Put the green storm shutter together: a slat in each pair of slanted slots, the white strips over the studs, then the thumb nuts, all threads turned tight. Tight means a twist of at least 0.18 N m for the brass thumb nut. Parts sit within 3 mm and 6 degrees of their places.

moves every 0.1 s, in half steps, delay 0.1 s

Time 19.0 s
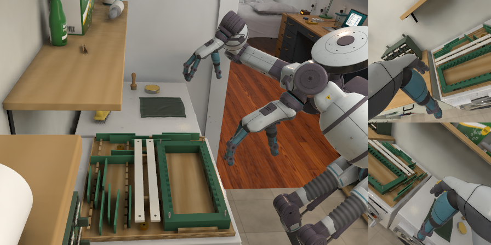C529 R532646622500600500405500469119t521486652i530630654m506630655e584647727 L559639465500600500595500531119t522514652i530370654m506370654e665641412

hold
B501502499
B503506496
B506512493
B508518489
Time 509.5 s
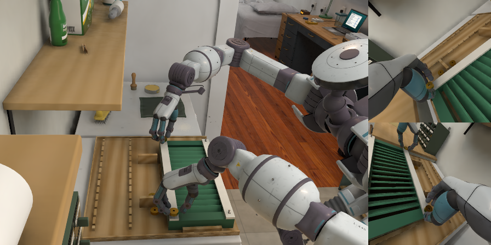C529 R494686558497600496449495414029t522533653i534583655m509583654e572635677 L508685458496600500600504505026t522465653i533419654m508418654e617645375

R498502502500428498500 L500502502498428500500m501501500e435484534
R498508502500422498500 L498506504496422500500
R498502500500426498500 L498502504496428500500m500503499
R498506500500442496500m500501501e459512453 L500506502496444500500e441488539
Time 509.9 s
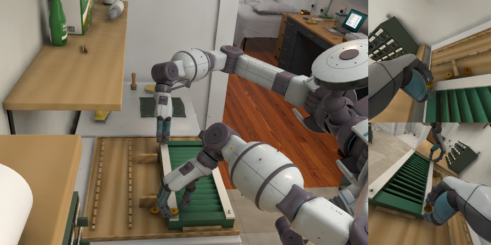C529 R494686558499600495501495400029t521533653i534583655m509583654e564642671 L508685458496600499583504555027t522465653i533419654m509416655e604642382

R500504498500462498500 L502506500496462500500m499504499
R502500498502482498500 Lm499504499
R502500500 L504500500498494498500m499504499
Lm500505499
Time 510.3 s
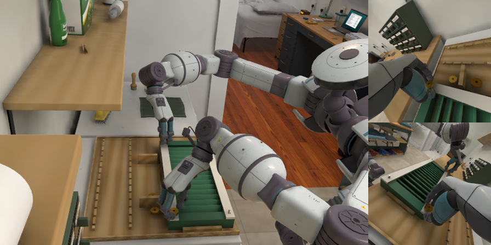C529 R494688558502600495531495405030t521533653i534583655m509584655e558644664 L508686458497600497565504576027t522465653i533418654m508416654e596641388

L502500500
hold
Rt500503501i500495500m500496500 Lt499498501i500498501m501501500
R502498500498502500500t500504501i500494500m500494500 L504500500498500500500t499497501m501500500
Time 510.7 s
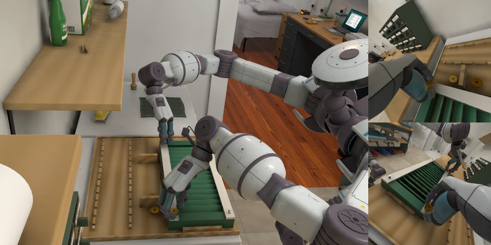C529 R494687558502600496531495405030t521533653i534583655m509584655e558644663 L508686458498600497564504577027t522465653i533418654m509417655e595640388

Rt500504500 Lt499501500m500501499
Ri500498499m500499499 L502502500500502502500t500496498i500503499m500505498
R500498500500510500500t500503500m500499500 L502502500500510502500t501489496i499507498m499509497
R502498500500524500500t501504500 L502500498500522500500t502481494i499510497m499512496
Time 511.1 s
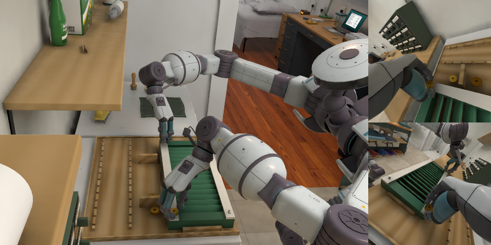C529 R494687558502600495530495405022t521536654i534578655m509579654e559644664 L508687458497600496566505575025t522462652i533417654m509416654e596641388

R502496500500544500500t501504499i500498500m500499500 L504498498500542498500t502482494i499510497m499512496
R504498500500566500500t501507498i499496500m500497499e546478550 L504498498500562500500t501484495i499510497m500511496
R504498498500576502500t501506498i499497500m500498499 L504496498502572500500m500511496
R504496498500574502500t502504499 L504496498502572500500t501484495i499509498e569508462
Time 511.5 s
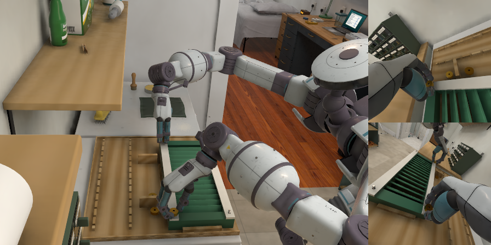C529 R494687559501600496491496400020t520537653i534578655m509577654e564642671 L508687458497600497588504547017t522457651i533419654m508419654e604642382

R504498498498572502500t502503499i500499499m500501500 L502498498502570500500
R502498498498568502500 L500496498502568500500
R502498498498566502500e519472512 L500496498502564500500
R502498498500566502500t503506499m500499500 L500498498504562500500t501485495i499507498m500510497
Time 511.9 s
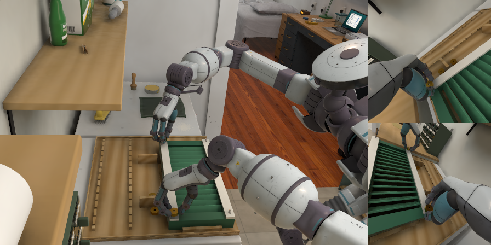C529 R494687558498600496442495418022t520535653i534577654m509578654e572636678 L508686457497600498600503497017t522458652i534420654m508419654e617644375

R502498500500566502500t503509498i500497500m500497499 L500498500504562500500
R502500500500568500500t503511498 L500498500502564500500t501486495i499506498m500509497
R500500500500572500500t502509498 L500498500500568500500t501487496m500508497e502506498
R500500498502574500500t501507498 L500498502502572500500i499505499
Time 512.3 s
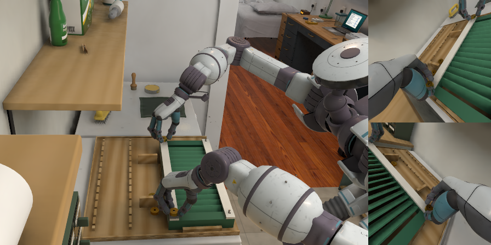C529 R495687558497600496410495457019t521537653i534576655m509578654e572632677 L508686457496600501587504451017t522458652i534421654m508419654e622647373

R502500498502576500500t501506499i499498499 L502500502502574498500
R500500498502578500500t501504499m500498499e449470435 L500500500500574498500t501487496i499504499
R500502498502580500500i499499499 L500500500500576498500m501507497
R500502498504580500500m500497499 L502502500500578496500e440510529
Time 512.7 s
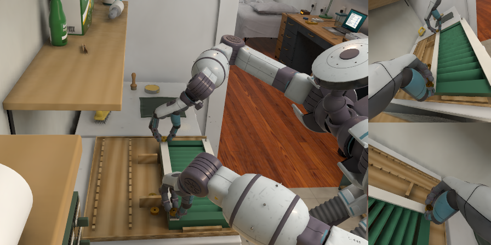C529 R494687558495600498401496513020t521537653i534576654m509579654e564628668 L508686456497600503549504413018t522459652i533421654m508420654e618649375

R500502498504566500500m500496499 L502502502500564496500t500487496i499503499m500506498
R500502498504548498500t502506499i500497500m500495499 L502502502498546498500
R502502500502526498500t502507498m500495498 L504500502498526498500
hold
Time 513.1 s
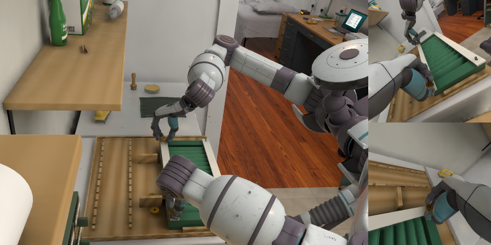C529 R494687558495600501415496553019t521538653i534577654m509579655e555625655 L508686456498600505509505401018t522459652i533421654m508420654e607651380

Rt502506499
R502502498502500500500t501505499m499496499
Ri499497499 L504502502
R500500500500500500500t501504499 L500500500500500500500
